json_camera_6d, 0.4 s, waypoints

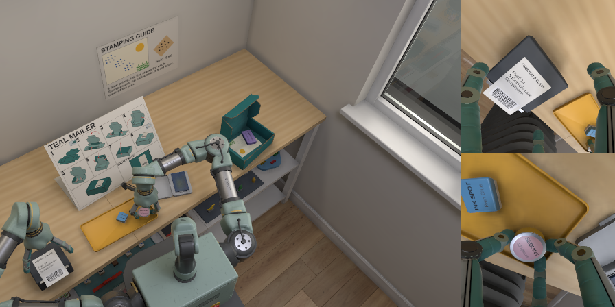R -327 222 1658, -11 60 79, 78 -45 45, 38, tips 0 -46 147, 14 11 148, -14 11 148. L -622 323 1417, -10 60 79, -52 -71 47, 142, tips 0 82 147, 71 -41 147, -71 -41 147. Base. Camera 2360, 11 -60 -79
{"right": {"position": [-0.327, 0.222, 1.658], "rotation": [-0.622, -0.660, 0.421, 0.776, -0.447, 0.445], "gripper": 0.038, "thumb": [0.000, -0.046, 0.147], "index": [0.014, 0.011, 0.148], "middle": [-0.014, 0.011, 0.148]}, "left": {"position": [-0.622, 0.323, 1.417], "rotation": [-0.851, 0.361, -0.382, -0.516, -0.715, 0.473], "gripper": 0.142, "thumb": [0.000, 0.082, 0.147], "index": [0.071, -0.041, 0.147], "middle": [-0.071, -0.041, 0.147]}, "base": [0.000, 0.000, 0.000]}

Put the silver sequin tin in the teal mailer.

{"right": {"position": [-0.269, 0.126, 1.546], "rotation": [-0.332, -0.781, 0.530, 0.935, -0.198, 0.294], "gripper": 0.023, "thumb": [0.000, -0.029, 0.144], "index": [0.010, 0.000, 0.144], "middle": [-0.009, 0.000, 0.144]}, "left": {"position": [-0.622, 0.323, 1.416], "rotation": [-0.851, 0.361, -0.382, -0.516, -0.715, 0.472], "gripper": 0.142, "thumb": [0.000, 0.081, 0.147], "index": [0.071, -0.041, 0.147], "middle": [-0.071, -0.040, 0.147]}, "base": [0.000, 0.000, 0.000]}
